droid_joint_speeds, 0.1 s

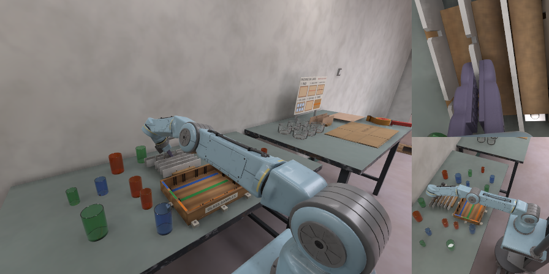R joints -1 81 17 25 -72 89 -99, 808 -39 44, 11 -45 -88, -99 0 -12, 3. Torso joints 520. Base. Camera -4 315 476, 76 -54 -35, -58 -82 1

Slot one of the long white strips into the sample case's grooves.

[0.07, -0.42, 0.00, 0.57, 0.04, -0.10, 0.19, 1.00, 0.001, 0.000, 0.000, 0.00]
